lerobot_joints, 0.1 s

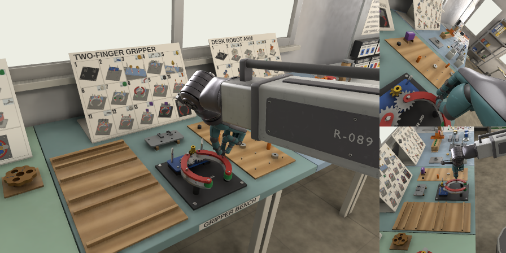R joints -9 79 60 -37 -82 97, 606 -24 82, 0 0 -100, 15 -99 0, 8, tips 14 36 121, 23 57 122, 6 59 123, -8 29 64, -17 31 56. Torso joints 637. Base. Camera 83 401 510, 75 -45 -48, -49 -87 5
{"j1.pos": -9.0, "j2.pos": 79.4, "j3.pos": 59.9, "j4.pos": -37.5, "j5.pos": -81.6, "j6.pos": 96.8, "grip.pos": 8, "thumb_x.pos": 13.7, "thumb_y.pos": 35.5, "thumb_z.pos": 121.1, "index_x.pos": 23.4, "index_y.pos": 57.0, "index_z.pos": 121.7, "middle_x.pos": 6.0, "middle_y.pos": 59.4, "middle_z.pos": 123.2, "ring_x.pos": -7.7, "ring_y.pos": 28.6, "ring_z.pos": 64.2, "little_x.pos": -16.7, "little_y.pos": 31.3, "little_z.pos": 56.4, "t1.pos": 637.3, "forward.pos": 0.0, "left.pos": 0.0, "turn_left.pos": 0.0}

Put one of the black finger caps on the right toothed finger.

{"j1.pos": -9.0, "j2.pos": 79.4, "j3.pos": 59.9, "j4.pos": -37.5, "j5.pos": -81.6, "j6.pos": 96.7, "grip.pos": 0, "thumb_x.pos": 13.2, "thumb_y.pos": 40.8, "thumb_z.pos": 119.5, "index_x.pos": 23.1, "index_y.pos": 55.4, "index_z.pos": 121.6, "middle_x.pos": 5.8, "middle_y.pos": 54.7, "middle_z.pos": 121.4, "ring_x.pos": -7.9, "ring_y.pos": 28.7, "ring_z.pos": 62.7, "little_x.pos": -16.4, "little_y.pos": 31.3, "little_z.pos": 57.1, "t1.pos": 637.3, "forward.pos": 0.1, "left.pos": -0.1, "turn_left.pos": 0.0}
